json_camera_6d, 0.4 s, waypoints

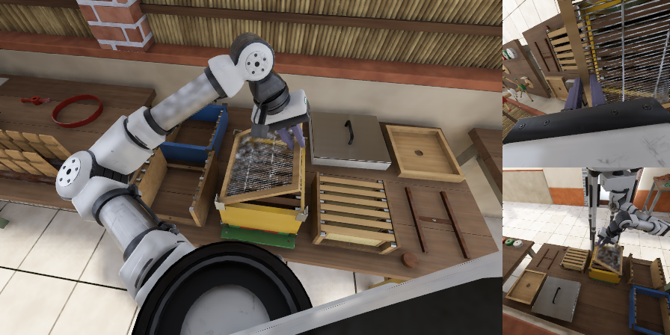R 106 -59 530, 47 57 67, -87 17 47, 16. Base. Head -15 54. Camera 709, 0 -58 -81
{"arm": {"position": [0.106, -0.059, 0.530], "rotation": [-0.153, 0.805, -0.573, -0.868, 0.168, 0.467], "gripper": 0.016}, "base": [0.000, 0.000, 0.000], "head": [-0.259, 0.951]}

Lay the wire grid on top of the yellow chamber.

{"arm": {"position": [0.135, -0.015, 0.584], "rotation": [-0.152, 0.806, -0.573, -0.980, -0.048, 0.193], "gripper": 0.000}, "base": [0.000, 0.000, 0.000], "head": [-0.258, 0.950]}
